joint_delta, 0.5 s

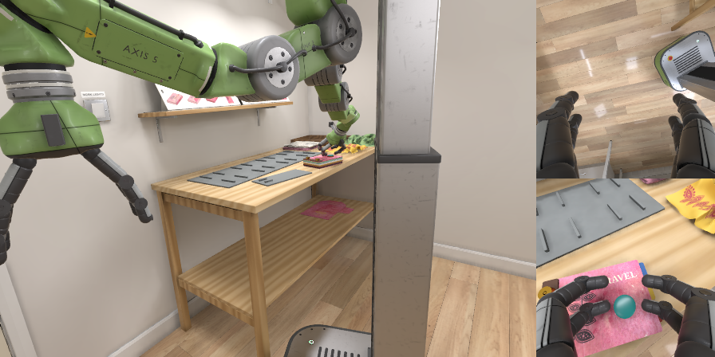R joints 96 -8 56 34 54 -64 47, 143 -743 55, 43 -51 -74, -77 -64 0, 40, tips 19 -28 131, 18 28 131, -18 29 131, -18 -29 131. L joints 56 -30 88 52 124 142 124, 290 510 195, 0 0 -100, -56 -83 0, 126, tips 18 74 147, 18 -74 147, -18 -74 147, -18 74 147. Torso joints 794. Base. Camera -43 743 324, 32 -91 -25, -95 -31 -7

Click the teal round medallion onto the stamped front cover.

R500509486494501510489501t500500500i500500500m500500500r500500500 L500500500500500500500500 B500500500
